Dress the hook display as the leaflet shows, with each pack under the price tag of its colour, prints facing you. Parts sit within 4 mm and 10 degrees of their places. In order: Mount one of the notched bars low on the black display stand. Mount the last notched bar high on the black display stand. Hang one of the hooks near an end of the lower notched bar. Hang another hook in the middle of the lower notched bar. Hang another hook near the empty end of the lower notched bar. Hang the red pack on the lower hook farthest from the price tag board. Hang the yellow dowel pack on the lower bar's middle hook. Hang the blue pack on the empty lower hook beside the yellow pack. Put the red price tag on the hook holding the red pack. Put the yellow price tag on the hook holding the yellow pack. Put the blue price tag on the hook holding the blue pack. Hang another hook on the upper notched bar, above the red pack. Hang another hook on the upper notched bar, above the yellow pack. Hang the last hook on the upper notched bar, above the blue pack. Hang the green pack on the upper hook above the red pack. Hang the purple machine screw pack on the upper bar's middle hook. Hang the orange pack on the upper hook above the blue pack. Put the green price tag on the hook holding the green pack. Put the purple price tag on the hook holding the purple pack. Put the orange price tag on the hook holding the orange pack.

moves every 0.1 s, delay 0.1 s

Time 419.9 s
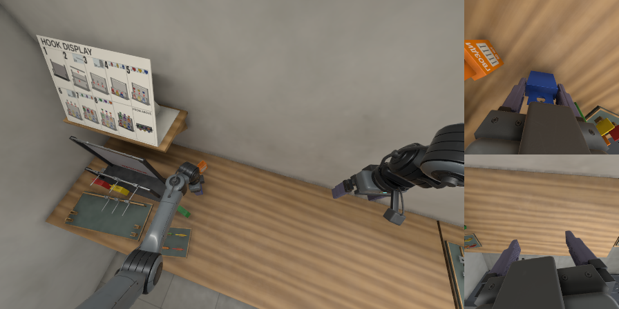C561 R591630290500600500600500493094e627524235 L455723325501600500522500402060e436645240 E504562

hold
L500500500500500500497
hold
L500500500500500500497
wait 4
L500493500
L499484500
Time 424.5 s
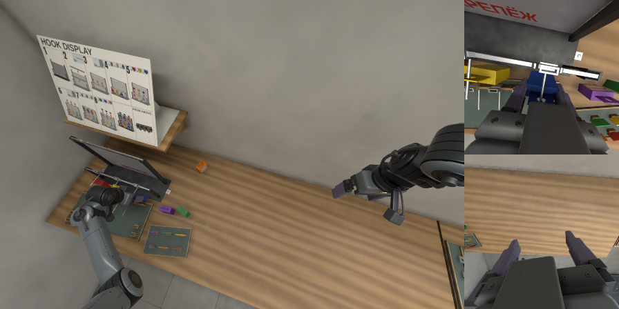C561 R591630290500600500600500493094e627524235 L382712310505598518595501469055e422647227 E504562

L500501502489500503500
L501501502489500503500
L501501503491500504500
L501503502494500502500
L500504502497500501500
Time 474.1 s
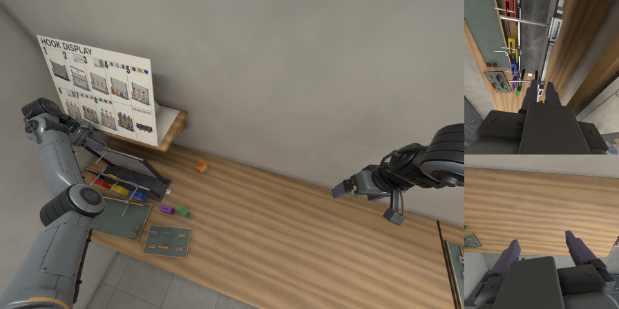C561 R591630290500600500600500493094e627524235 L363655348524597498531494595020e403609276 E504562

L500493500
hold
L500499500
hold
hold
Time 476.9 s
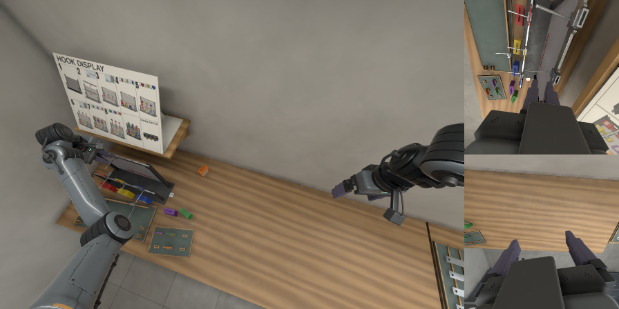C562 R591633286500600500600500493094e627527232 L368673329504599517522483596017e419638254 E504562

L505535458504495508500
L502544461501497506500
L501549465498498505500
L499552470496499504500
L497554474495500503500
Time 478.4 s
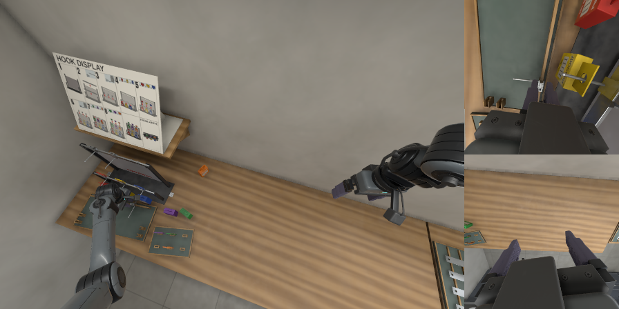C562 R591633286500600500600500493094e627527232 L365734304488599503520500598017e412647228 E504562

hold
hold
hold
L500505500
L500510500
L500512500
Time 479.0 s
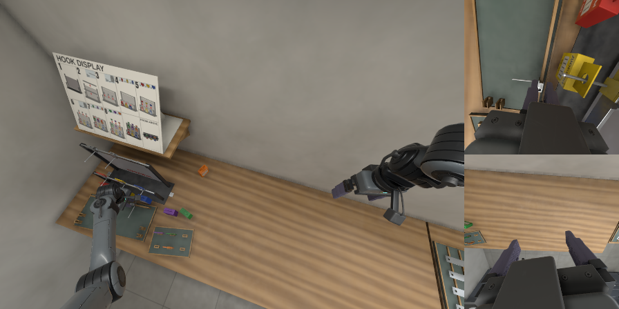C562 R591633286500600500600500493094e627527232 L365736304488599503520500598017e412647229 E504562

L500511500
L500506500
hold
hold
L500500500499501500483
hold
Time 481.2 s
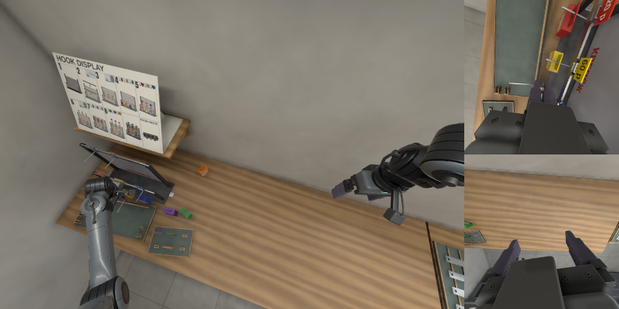C562 R591633286500600500600500493094e627527232 L369702308475596512522494597008e415650217 E504562

L511448517506500507500
L513450521505500506500
L515453524502501504500
L516456527500502502500
L519460531498503499500
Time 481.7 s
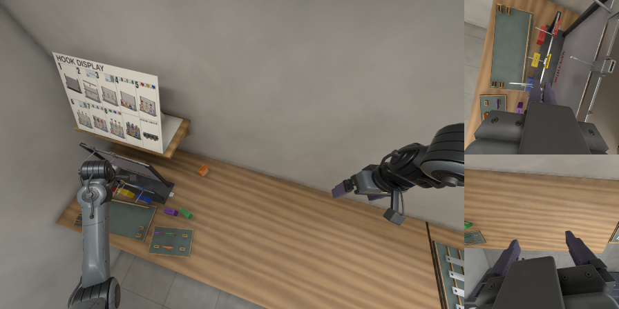C562 R591633286500600500600500493094e627527232 L376678319468593517524490597008e410648223 E504562

L521465534496503495500
L523474536492504490500
L524484534490505487500
L520493525491504489500
L514501513494503493500
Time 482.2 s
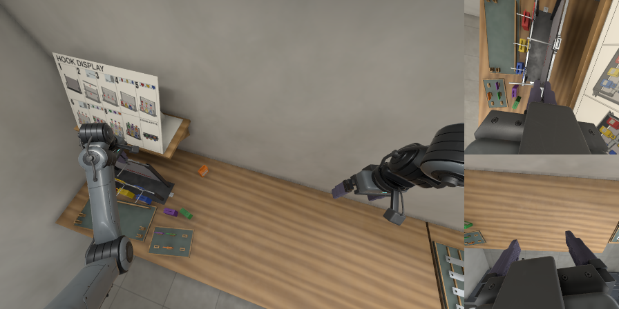C562 R591633286500600500600500493094e627527232 L388666336485599506530499596008e417640249 E504562

L507504504498502496500
L503503501
hold
hold
L500500500499500500500
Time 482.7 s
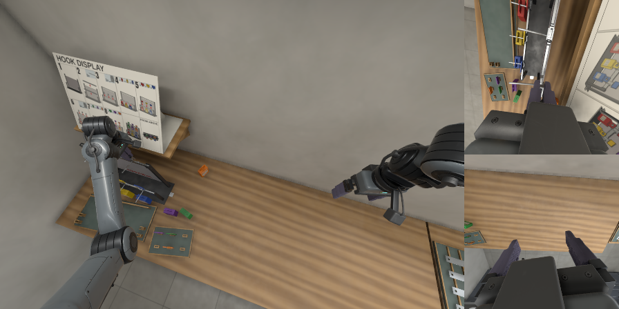C562 R591633286500600500600500493094e627527232 L390667337488599504531500595008e418640252 E504562

hold
hold
hold
L500500500
L500502500501500500500
L500505500
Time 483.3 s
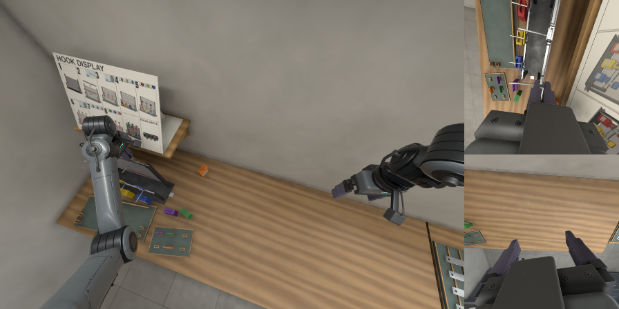C562 R591633286500600500600500493094e627527232 L390667337488599504531500595008e418640252 E504562

L500506500
L500506500
L500506500
L501506500500501500500
L500505500
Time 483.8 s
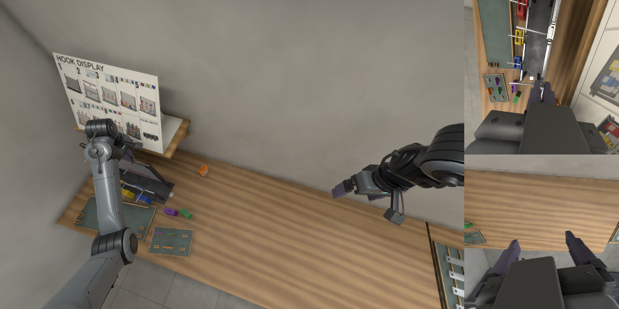C562 R591633286500600500600500493094e627527232 L390670337488599504532500595008e418640251 E504562

L500506500501500500500
L500506500502500500500
L500505500502500500500
L500505500502500500500
L499505500502500499500
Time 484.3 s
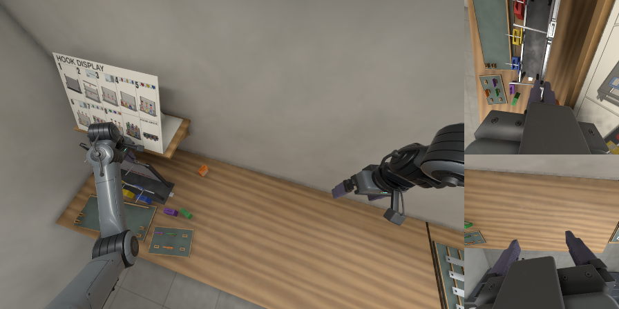C562 R591633286500600500600500493094e627527232 L390673337488599507532497595008e419641249 E504562

L500505499502500499500
L500504499
L500503500501500500500
hold
hold
L499501500
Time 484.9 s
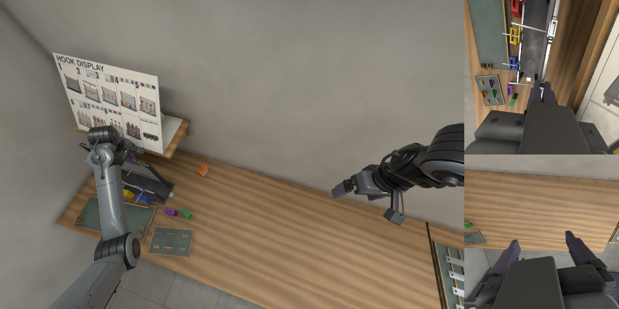C562 R591633286500600500600500493094e627527232 L390675337490599509532494595008e420642248 E504562

L499500500
hold
R500500500 L499500500500500500510
L499500500500500500508
hold
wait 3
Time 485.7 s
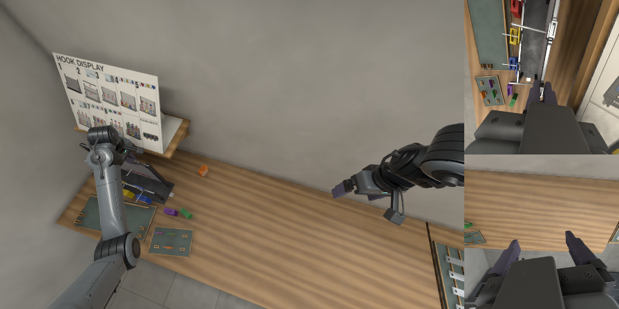C562 R591633286500600500600500493094e627527232 L389675337490599509532494595016e420642248 E504562

hold
hold
L500491500
L501482499501499500500
L504476495505495502500e504504493
L509478486509490504540
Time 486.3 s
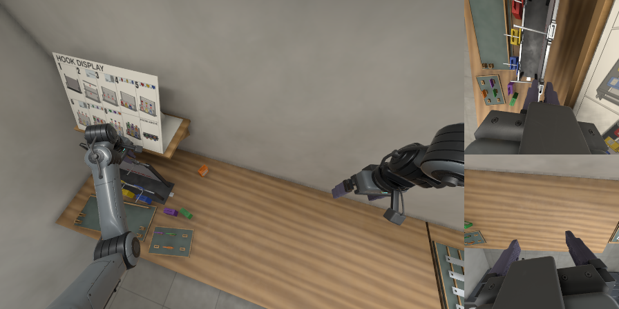C562 R591633286500600500600500493094e627527232 L390670337489599511530493595016e420643247 E504562

L518489476515482505540
L528502468519475505540
L534515464517473503540
L535523465514475500536
L534529467509477498500
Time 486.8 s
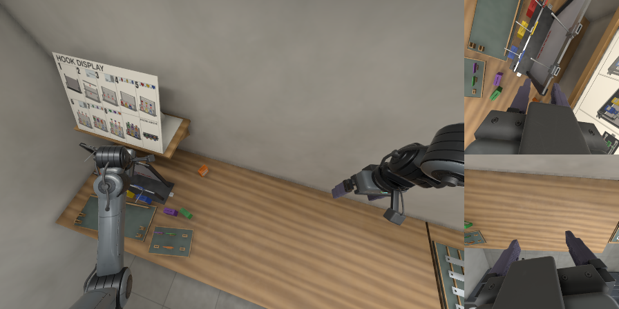C562 R591633286500600500600500493094e627527232 L405670320472591532489464593065e410648217 E504562

L534535467504478497500
L533539470500478496500
L532541471496479495500
L531543473491480495500
L530546474488480495500
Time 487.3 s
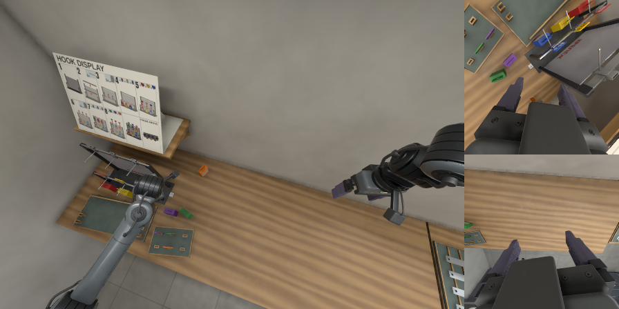C562 R591633286500600500600500493094e627527232 L421689305467592520455467583072e400645214 E504562

L529547476485480495500
L527548477482481495500
L525548482481482497500
L521544485482484498500
L514533491487488499500
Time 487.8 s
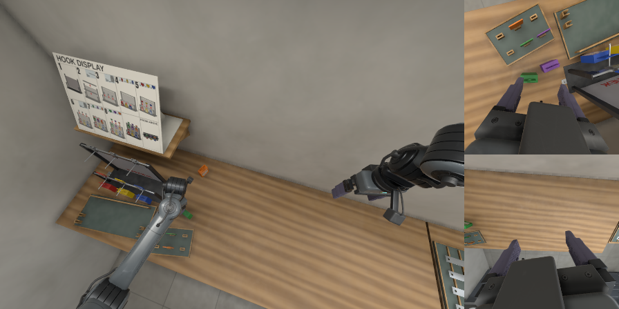C562 R591633286500600500600500493094e627527232 L436716293474594479426494567072e422651222 E504562

L507521495493492501500
L503511498497495501500
L501505500
hold
hold
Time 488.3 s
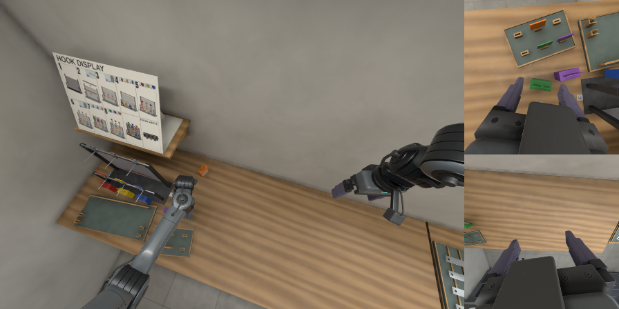C562 R591633286500600500600500493094e627527232 L439724291477591466418501558072e427651226 E504562

hold
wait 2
L500509501500499501500
L499518502
L500523502
L500525501
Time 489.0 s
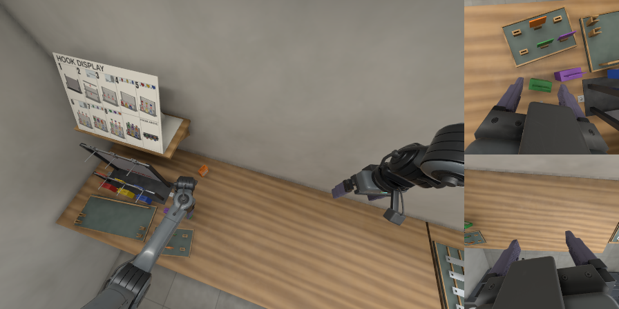C562 R591633286500600500600500493094e627527232 L438730291476591466418500557072e430651228 E504562

L500524500
L500520500
L500511500
hold
hold
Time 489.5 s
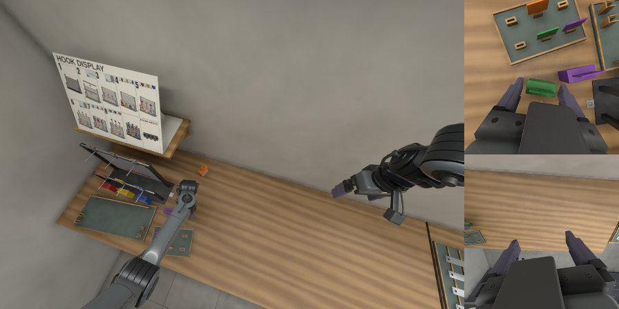C562 R591633286500600500600500493094e627527232 L439739291476591466418500557072e434650231 E504562

L500500500501500500497
hold
L500500500500500500500
hold
L500500500500500500497
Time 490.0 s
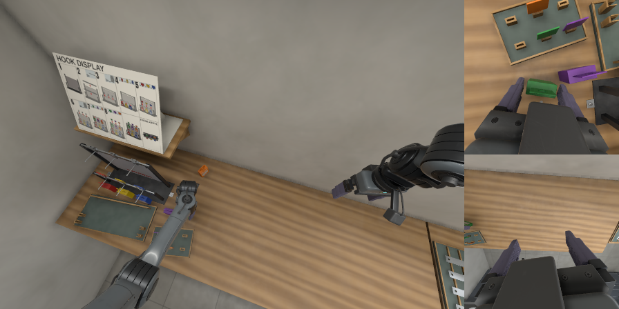C562 R591633286500600500600500493094e627527232 L438739291476591467418499557069e434650231 E504562

hold
L500500500500500500497
hold
L500500500500500500497
hold
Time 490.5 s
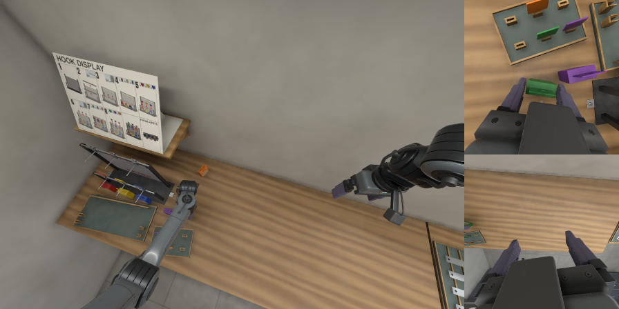C562 R591633286500600500600500493094e627527232 L438739291476591467418499557060e434650230 E504562

L500500500500500500497
hold
L500500500500500500497
L500500500
L500500500500500500497
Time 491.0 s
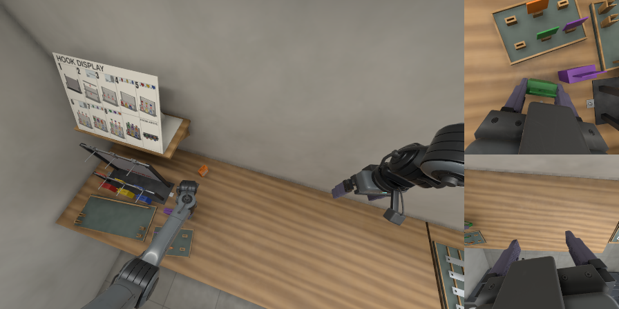C562 R591633286500600500600500493094e627527232 L438739291476591467418499557055e434650230 E504562

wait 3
L500493500
L500484500500502499500
L498472502501510495500
L496461504502519491500
L487454504503526489500
